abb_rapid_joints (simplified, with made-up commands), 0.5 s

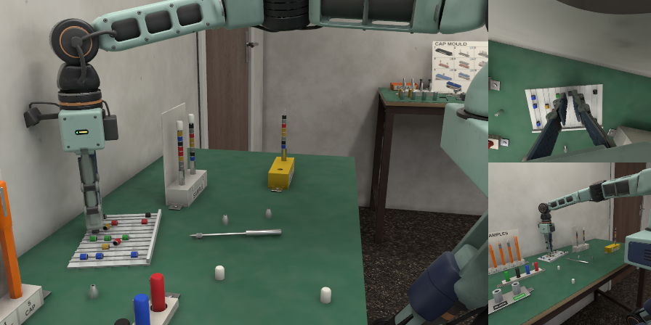R joints 20 84 71 59 105 -78 -170, 674 82 40, -1 0 -100, 45 -90 0, 14. Torso joints 345. Base. Camera 298 717 340, 18 -94 -29, -98 -18 0
MoveAbsJ [19.9,83.9,71.3,58.6,105.4,-78.0,-170.5], v10, fine, tool0;
g_MoveTo 14.3;
Set_torso [345.1];
Set_base [0.0,0.0,0.0];

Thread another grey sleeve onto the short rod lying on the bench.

MoveAbsJ [19.6,84.0,71.1,58.0,105.0,-77.5,-170.7], v10, fine, tool0;
Set_base [0.0,-0.1,0.0];
